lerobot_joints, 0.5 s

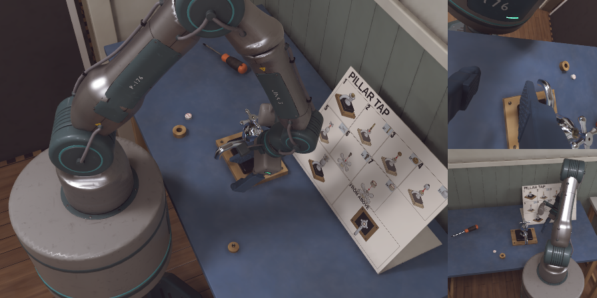R joints 18 34 124 24 57 -21, 359 -21 982, -36 48 -80, 36 86 35, 56. Torso joints 270. Base. Camera 31 -766 2000, 23 60 -77, 93 -37 -1
{"j1.pos": 18.5, "j2.pos": 33.5, "j3.pos": 123.8, "j4.pos": 23.7, "j5.pos": 56.7, "j6.pos": -20.8, "grip.pos": 62, "t1.pos": 270.3, "forward.pos": 0.0, "left.pos": 0.0, "turn_left.pos": 0.0}

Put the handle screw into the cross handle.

{"j1.pos": 46.2, "j2.pos": 51.6, "j3.pos": 120.2, "j4.pos": 37.6, "j5.pos": 66.9, "j6.pos": -10.3, "grip.pos": 62, "t1.pos": 270.3, "forward.pos": 0.0, "left.pos": -0.1, "turn_left.pos": 0.0}
